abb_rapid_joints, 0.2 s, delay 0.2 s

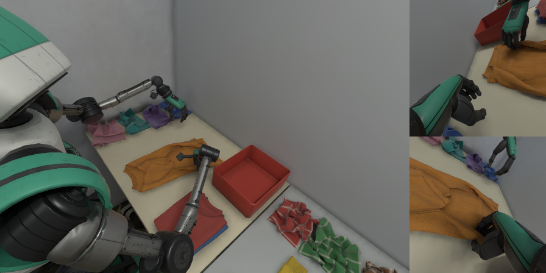R joints 38 23 -34 92 51 -71 -26, 531 -59 19, 1 0 -100, 52 86 0, 17, tips 16 36 122, 21 65 124, 4 69 124, -13 67 122, -28 70 109. L joints 52 31 -25 75 63 -79 -36, 616 217 102, 0 0 -100, -64 77 0, 31, tips 15 -24 124, 21 -70 125, 4 -70 125, -13 -70 122, -28 -72 109. Torso joints 240. Base. Camera 110 -499 707, 55 54 -63, 74 -67 8
T_ROB_R: MoveAbsJ [38.2,22.8,-34.3,91.7,51.4,-71.1,-26.3], vmax, fine, tool0;
T_ROB_R: g_MoveTo 16.5;
T_ROB_R: Set_thumb [15.8,35.9,121.8];
T_ROB_R: Set_index [21.0,65.4,124.0];
T_ROB_R: Set_middle [4.0,69.4,124.4];
T_ROB_R: Set_ring [-12.5,67.5,121.9];
T_ROB_R: Set_little [-27.6,69.5,109.3];
T_ROB_L: MoveAbsJ [52.3,30.9,-24.7,75.4,63.0,-78.6,-35.7], vmax, fine, tool0;
T_ROB_L: g_MoveTo 30.8;
T_ROB_L: Set_thumb [14.9,-24.2,124.4];
T_ROB_L: Set_index [21.0,-70.0,125.1];
T_ROB_L: Set_middle [3.6,-70.1,125.0];
T_ROB_L: Set_ring [-12.9,-70.4,122.0];
T_ROB_L: Set_little [-27.8,-72.0,109.5];
Set_torso [239.7];
Set_base [0.0,0.0,0.0];

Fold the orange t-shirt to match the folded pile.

T_ROB_R: MoveAbsJ [38.2,22.9,-34.3,91.7,51.4,-71.2,-26.3], vmax, fine, tool0;
T_ROB_R: g_MoveTo 0.8;
T_ROB_R: Set_thumb [16.2,45.1,118.9];
T_ROB_R: Set_index [21.0,57.4,122.9];
T_ROB_R: Set_middle [4.0,62.6,123.5];
T_ROB_R: Set_ring [-12.5,61.6,121.9];
T_ROB_R: Set_little [-27.5,64.0,109.3];
T_ROB_L: g_MoveTo 31.0;
T_ROB_L: Set_thumb [15.1,-24.8,124.4];
T_ROB_L: Set_middle [3.6,-70.2,125.0];
T_ROB_L: Set_ring [-12.9,-70.4,121.9];
T_ROB_L: Set_little [-27.7,-71.3,109.5];
Set_base [0.0,-0.2,0.0];
